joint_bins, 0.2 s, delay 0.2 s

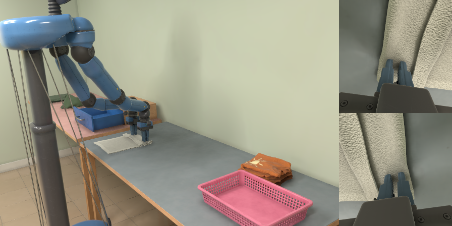R joints -31 36 36 2 -74 -59, 524 62 22, -5 0 -100, 100 0 -5, 12. L joints 2 17 67 0 -87 -92, 524 236 24, -5 1 -100, -100 0 5, 12. Torso joints 789. Base. Camera -452 -1856 759, 51 82 -25, 84 -54 -6

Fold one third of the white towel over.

128 129 126 128 129 128 33 128 128 127 128 129 128 33 128 128 128 128
